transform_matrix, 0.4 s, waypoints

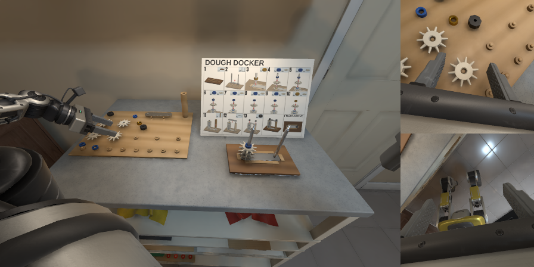R 319 -121 288, 0 0 -100, 0 -100 0, 110. L 284 589 60, 66 -25 -71, -36 -93 0, 68. Base. Head 35 40. Camera 110 49 412, 63 44 -64, 57 -82 0
right matrix: 1.000 0.000 0.000 0.319 0.000 -1.000 0.001 -0.121 0.000 -0.001 -1.000 0.288; gripper: 0.110
left matrix: 0.660 -0.358 0.660 0.284 -0.253 -0.934 -0.253 0.589 0.707 0.000 -0.707 0.060; gripper: 0.068
base: 0.000 0.000 0.000
head: 0.612 0.697

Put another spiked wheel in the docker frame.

right matrix: 1.000 0.000 0.000 0.319 0.000 -1.000 0.000 -0.121 0.000 0.000 -1.000 0.288
left matrix: 0.662 -0.357 0.659 0.284 -0.253 -0.934 -0.252 0.590 0.706 -0.001 -0.708 0.027
